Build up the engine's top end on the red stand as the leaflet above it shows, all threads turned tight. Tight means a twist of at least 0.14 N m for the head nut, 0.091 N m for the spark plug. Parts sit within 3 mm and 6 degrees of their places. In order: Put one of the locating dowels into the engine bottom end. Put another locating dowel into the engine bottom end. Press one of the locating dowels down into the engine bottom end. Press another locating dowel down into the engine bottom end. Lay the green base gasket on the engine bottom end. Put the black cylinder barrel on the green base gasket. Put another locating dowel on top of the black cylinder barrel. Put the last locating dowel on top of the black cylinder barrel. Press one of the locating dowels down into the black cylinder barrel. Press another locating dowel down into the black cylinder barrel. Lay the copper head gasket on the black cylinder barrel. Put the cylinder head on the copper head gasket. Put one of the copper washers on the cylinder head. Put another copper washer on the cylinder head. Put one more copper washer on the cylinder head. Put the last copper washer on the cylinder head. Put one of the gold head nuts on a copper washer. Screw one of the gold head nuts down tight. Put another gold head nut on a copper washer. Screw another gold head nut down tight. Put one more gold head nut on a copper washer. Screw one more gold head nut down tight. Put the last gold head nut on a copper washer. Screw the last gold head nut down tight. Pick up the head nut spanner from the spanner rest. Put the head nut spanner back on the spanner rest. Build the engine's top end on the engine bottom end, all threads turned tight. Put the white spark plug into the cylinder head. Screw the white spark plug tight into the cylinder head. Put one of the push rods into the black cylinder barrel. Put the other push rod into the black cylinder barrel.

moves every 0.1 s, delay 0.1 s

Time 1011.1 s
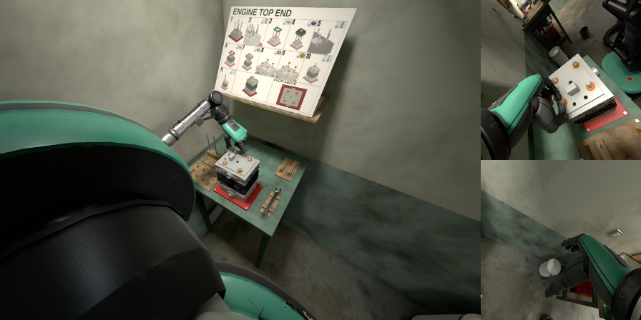C545 R644537223501600500568499573096t515488623i521606624m504606625r487607622l472604602e601550154 L493615373499600500417499556002t518466606i518442609m507456563r490459557l478459552e431577321 E543545

hold
hold
Lr499499499
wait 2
Lt500497499i501504498
Lt501500500i500501500r501500500
Lt500501500i500499500
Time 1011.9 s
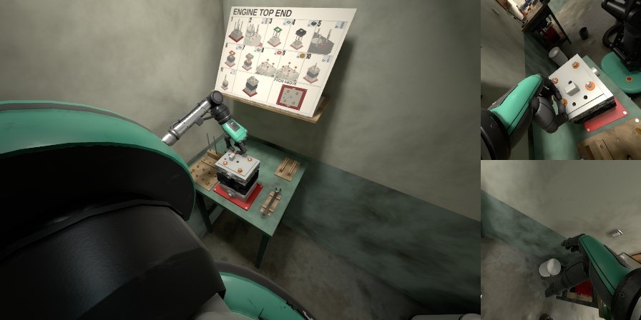C545 R644537223501600500568499573096t515488623i521606624m504606625r487607622l472604602e601550154 L493615373499600500417499556003t518466606i518441609m507455563r490458556l478458551e431577321 E543545

Lt500502500i500498500
Lt500503501i500498500
Lt500504500i500497500
Li499496500
